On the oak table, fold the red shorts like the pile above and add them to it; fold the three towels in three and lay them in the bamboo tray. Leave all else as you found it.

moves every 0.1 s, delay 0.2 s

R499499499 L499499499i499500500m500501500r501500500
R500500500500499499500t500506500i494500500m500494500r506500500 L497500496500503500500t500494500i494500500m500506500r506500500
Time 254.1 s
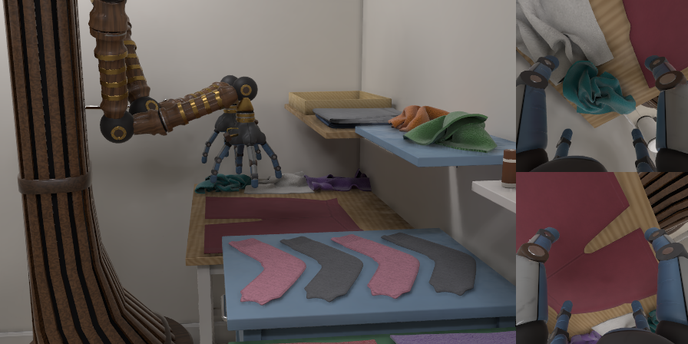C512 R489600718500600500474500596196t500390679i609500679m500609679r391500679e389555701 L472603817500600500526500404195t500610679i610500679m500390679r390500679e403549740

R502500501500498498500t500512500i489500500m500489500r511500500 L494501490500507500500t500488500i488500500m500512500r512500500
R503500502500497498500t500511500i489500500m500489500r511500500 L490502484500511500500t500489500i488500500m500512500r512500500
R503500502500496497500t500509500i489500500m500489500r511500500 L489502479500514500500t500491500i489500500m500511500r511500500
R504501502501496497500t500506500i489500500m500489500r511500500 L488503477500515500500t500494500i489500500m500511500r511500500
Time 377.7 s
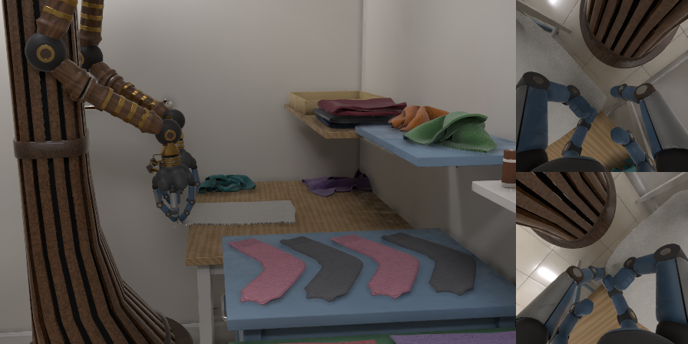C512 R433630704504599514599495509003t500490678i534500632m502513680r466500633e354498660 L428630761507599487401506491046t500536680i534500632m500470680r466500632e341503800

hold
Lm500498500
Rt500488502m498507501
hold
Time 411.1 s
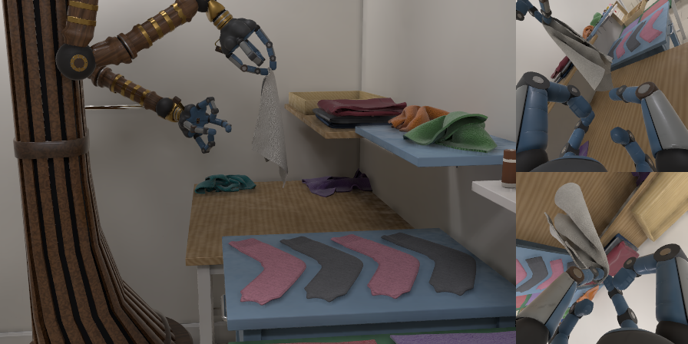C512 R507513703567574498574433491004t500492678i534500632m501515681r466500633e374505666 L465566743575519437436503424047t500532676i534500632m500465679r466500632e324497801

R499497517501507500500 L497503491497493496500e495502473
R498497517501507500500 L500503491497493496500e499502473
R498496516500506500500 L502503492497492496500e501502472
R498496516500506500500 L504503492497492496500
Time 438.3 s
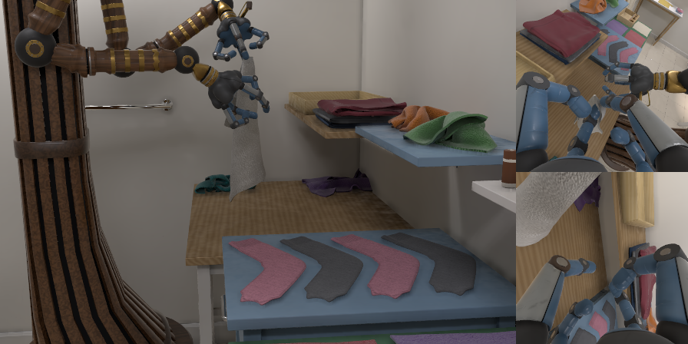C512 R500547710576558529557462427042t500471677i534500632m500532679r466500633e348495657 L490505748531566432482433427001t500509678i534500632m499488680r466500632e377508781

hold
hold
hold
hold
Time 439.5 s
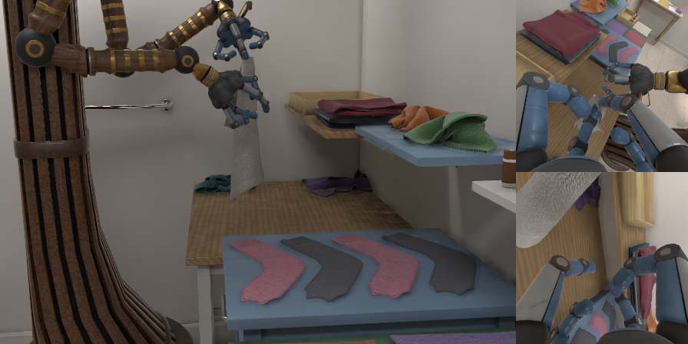C512 R500547710576558529557462427042t500471677i534500632m500532679r466500633e348495657 L490505748531566432482433427001t500509678i534500632m499488680r466500632e377508781

hold
hold
hold
hold
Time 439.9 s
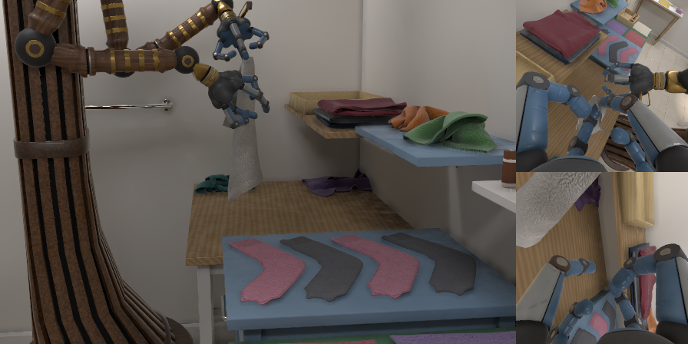C512 R500547710576558529557462427042t500471677i534500632m500532679r466500633e348495657 L490505748531566432482433427001t500509678i534500632m499488680r466500632e377508781

hold
hold
hold
hold
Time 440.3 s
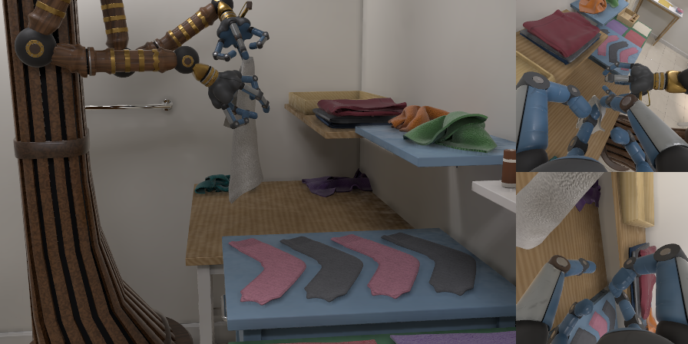C512 R500547710576558529557462427042t500471677i534500632m500532679r466500633e348495657 L490505748531566432482433427001t500509678i534500632m499488680r466500632e377508781

hold
hold
hold
hold
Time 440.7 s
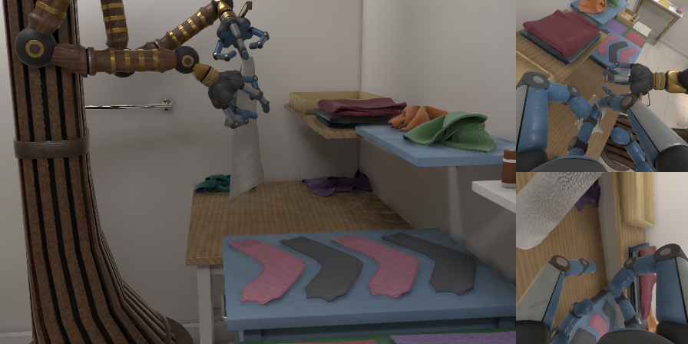C512 R500547710576558529557462427042t500471677i534500632m500532679r466500633e348495657 L490505748531566432482433427001t500509678i534500632m499488680r466500632e377508781

hold
hold
hold
hold
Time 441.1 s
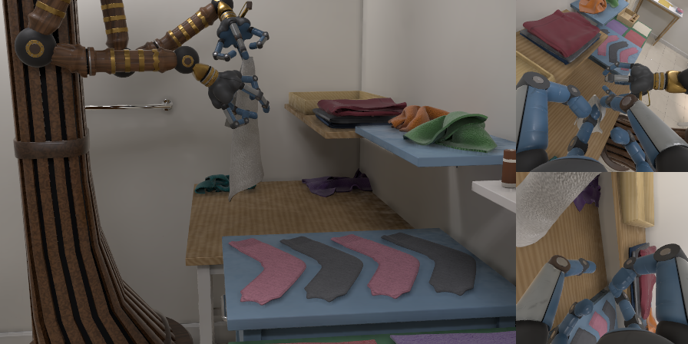C512 R500547710576558529557462427042t500471677i534500632m500532679r466500633e348495657 L490505748531566432482433427001t500509678i534500632m499488680r466500632e377508781

hold
hold
hold
hold
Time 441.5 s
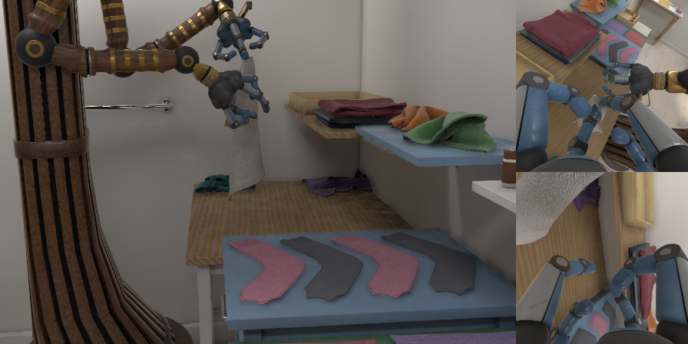C512 R500547710576558529557462427042t500471677i534500632m500532679r466500633e348495657 L490505748531566432482433427001t500509678i534500632m499488680r466500632e377508781

hold
hold
hold
hold
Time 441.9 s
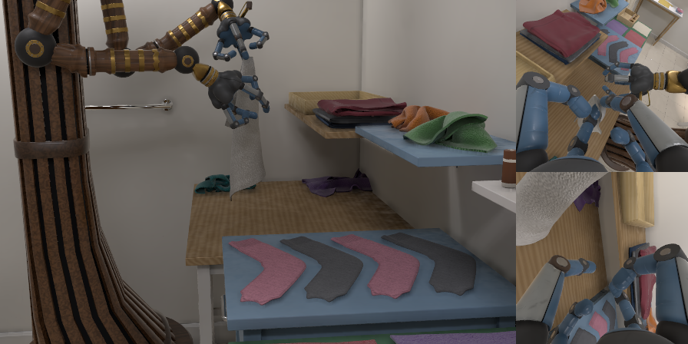C512 R500547710576558529557462427042t500471677i534500632m500532679r466500633e348495657 L490505748531566432482433427001t500509678i534500632m499488680r466500632e377508781

hold
hold
hold
hold
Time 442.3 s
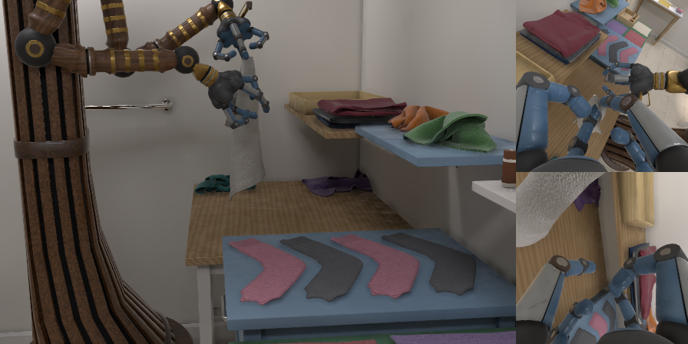C512 R500547710576558529557462427042t500471677i534500632m500532679r466500633e348495657 L490505748531566432482433427001t500509678i534500632m499488680r466500632e377508781

hold
hold
hold
hold
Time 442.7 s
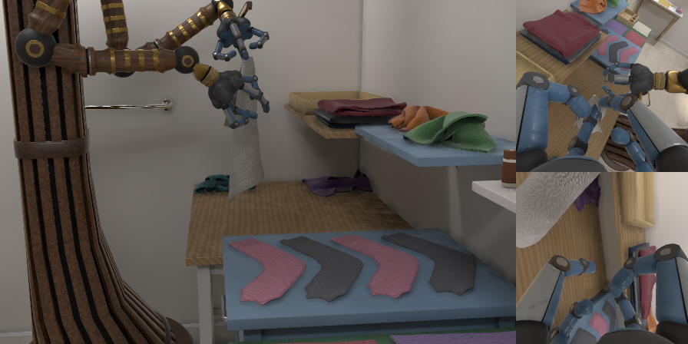C512 R500547710576558529557462427042t500471677i534500632m500532679r466500633e348495657 L490505748531566432482433427001t500509678i534500632m499488680r466500632e377508781

hold
hold
hold
hold
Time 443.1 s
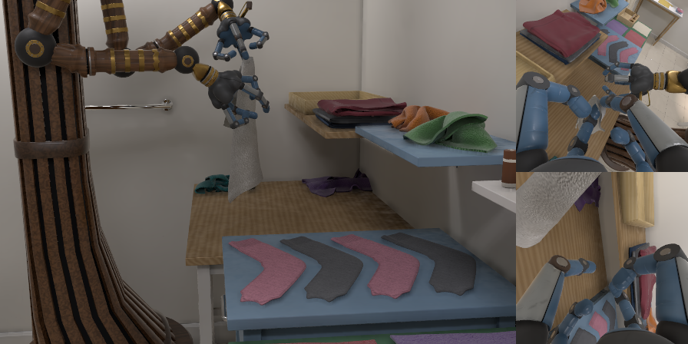C512 R500547710576558529557462427042t500471677i534500632m500532679r466500633e348495657 L490505748531566432482433427001t500509678i534500632m499488680r466500632e377508781

hold
hold
hold
hold
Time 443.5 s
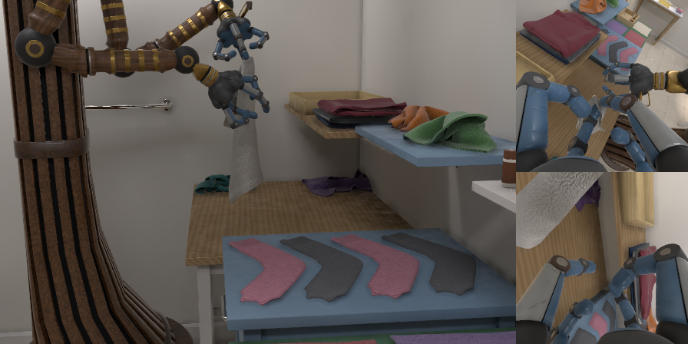C512 R500547710576558529557462427042t500471677i534500632m500532679r466500633e348495657 L490505748531566432482433427001t500509678i534500632m499488680r466500632e377508781

hold
hold
hold
hold
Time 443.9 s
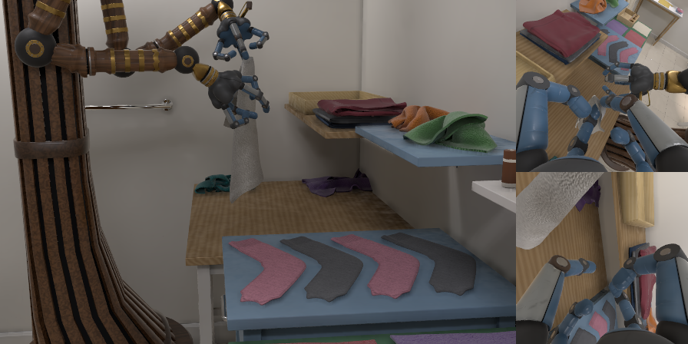C512 R500547710576558529557462427042t500471677i534500632m500532679r466500633e348495657 L490505748531566432482433427001t500509678i534500632m499488680r466500632e377508781

hold
hold
hold
hold
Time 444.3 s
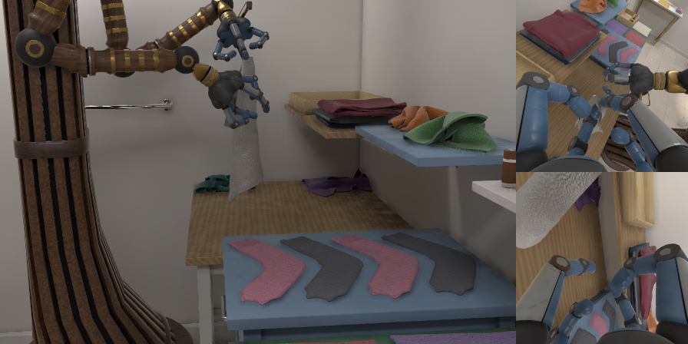C512 R500547710576558529557462427042t500471677i534500632m500532679r466500633e348495657 L490505748531566432482433427001t500509678i534500632m499488680r466500632e377508781

hold
hold
hold
hold
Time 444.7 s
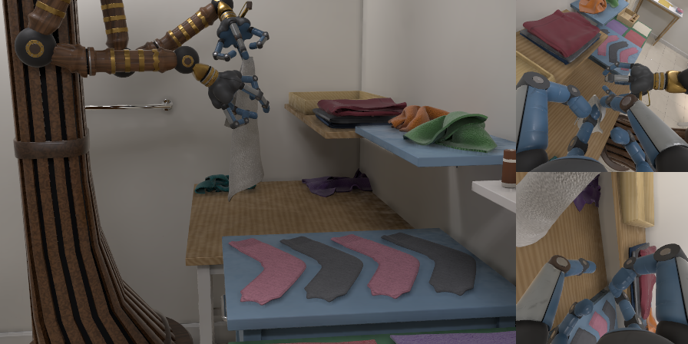C512 R500547710576558529557462427042t500471677i534500632m500532679r466500633e348495657 L490505748531566432482433427001t500509678i534500632m499488680r466500632e377508781

hold
hold
hold
hold
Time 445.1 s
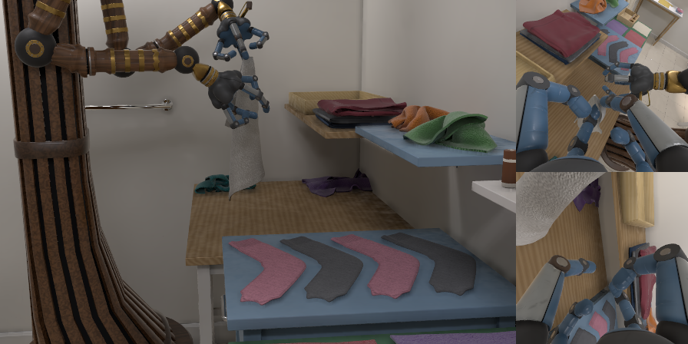C512 R500547710576558529557462427042t500471677i534500632m500532679r466500633e348495657 L490505748531566432482433427001t500509678i534500632m499488680r466500632e377508781

hold
hold
hold
hold
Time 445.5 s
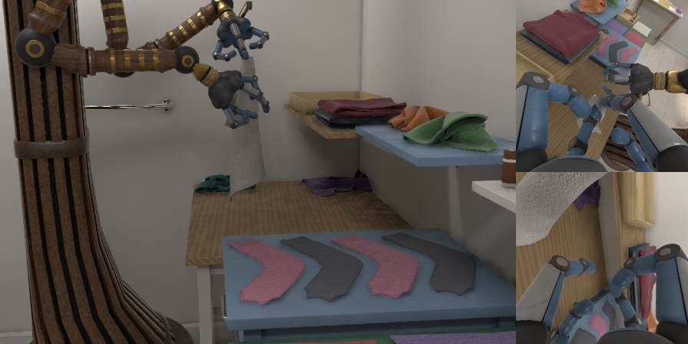C512 R500547710576558529557462427042t500471677i534500632m500532679r466500633e348495657 L490505748531566432482433427001t500509678i534500632m499488680r466500632e377508781

hold
hold
hold
hold
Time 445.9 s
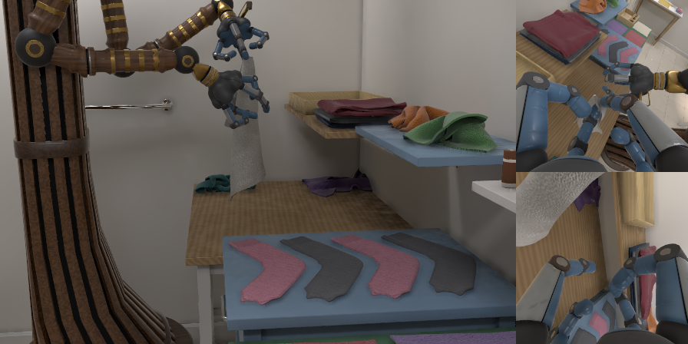C512 R500547710576558529557462427042t500471677i534500632m500532679r466500633e348495657 L490505748531566432482433427001t500509678i534500632m499488680r466500632e377508781

hold
hold
hold
hold
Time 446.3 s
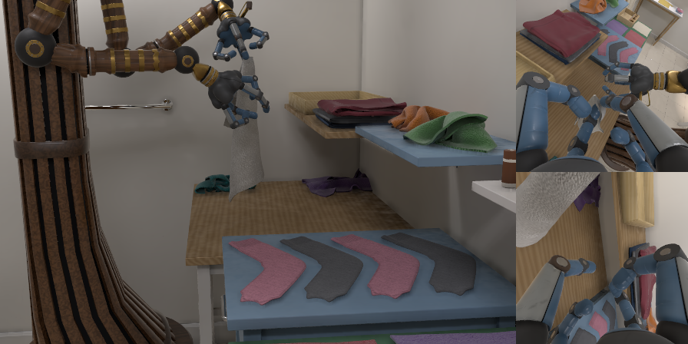C512 R500547710576558529557462427042t500471677i534500632m500532679r466500633e348495657 L490505748531566432482433427001t500509678i534500632m499488680r466500632e377508781

hold
hold
hold
hold
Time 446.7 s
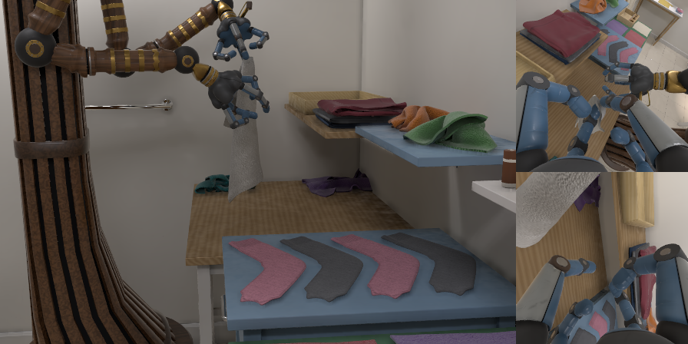C512 R500547710576558529557462427042t500471677i534500632m500532679r466500633e348495657 L490505748531566432482433427001t500509678i534500632m499488680r466500632e377508781

hold
hold
hold
hold
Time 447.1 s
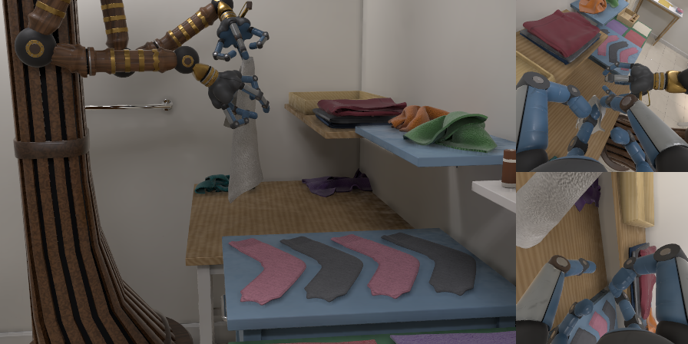C512 R500547710576558529557462427042t500471677i534500632m500532679r466500633e348495657 L490505748531566432482433427001t500509678i534500632m499488680r466500632e377508781

hold
hold
hold
R497501500504499499500 L501499499500498500500
R495502499507498498500 L503499497500497500500
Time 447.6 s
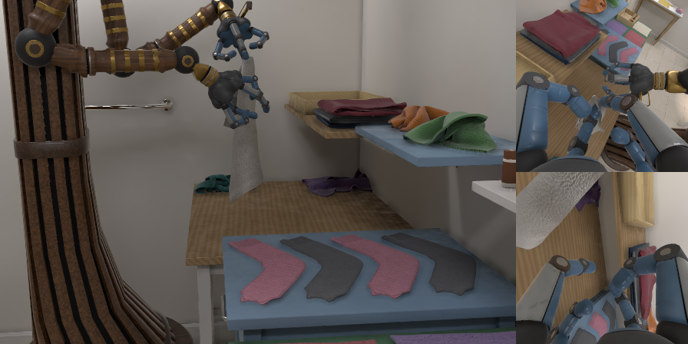C512 R500547710576558529557462427042t500471677i534500632m500532679r466500633e348495657 L490505748531566432482433427001t500509678i534500632m499488680r466500632e377508781

R493503499507497498500 L503499496500496500500
R491504498507497498500 L504499495500496500500
R489506499508497498500 L505499495500495500500
R488507499508497497500 L505499496500495500500
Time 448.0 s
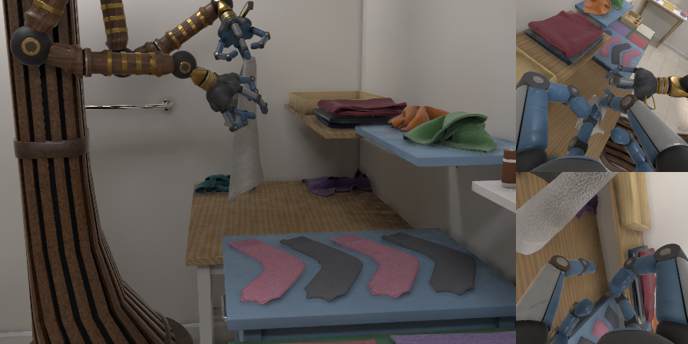C512 R498548710576553538559468426042t500471677i534500632m500532679r466500633e347494650 L492505747534566433487433427001t500509678i534500632m499488680r466500632e377508781

R487507499507498497500 L505499496500494499500
R486508500507498498500 L506500496500494499500
R486507501507497498500 L506499495500494500500
R487507501507497498500 L506499495500494500500
